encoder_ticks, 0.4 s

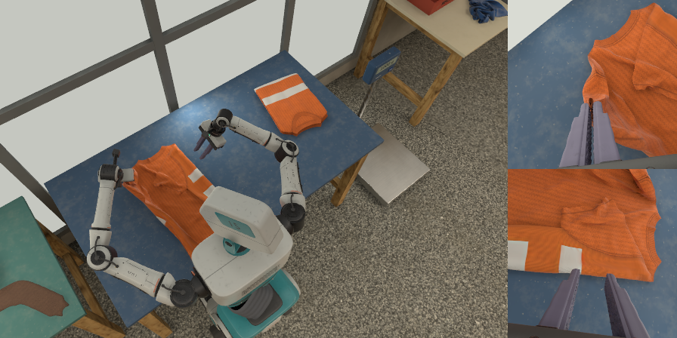R joints 81 38 -62 79 -88 86 -55, 587 -151 146, 18 44 -88, 98 2 21, 36. L joints 97 35 -78 75 -96 85 9, 640 195 189, 37 -15 -92, -50 -86 -6, 4. Torso joints 277. Base. Camera -298 249 1684, 38 -31 -87, -60 -80 3
2969,2482,1347,2947,1050,3023,1424,36,3152,2447,1161,2897,955,3011,2147,4,277,0,0,2048

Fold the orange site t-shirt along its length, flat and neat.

2969,2482,1347,2946,1050,3023,1424,36,3127,2492,1154,2911,943,2998,2144,6,277,0,0,2048
